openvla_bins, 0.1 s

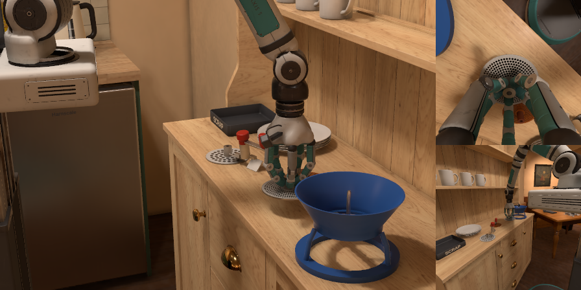R 155 74 1533, 3 94 34, -3 -34 94, 16, tips 0 -14 147, 16 -4 146, 11 14 147, -9 13 147, -14 -5 147. Base. Camera 666, -3 -94 -34

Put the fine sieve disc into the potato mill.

131 112 113 128 128 128 1 128 130 127 126 128 126 126 126 126 129 126 126 130 129 126 128 128 128
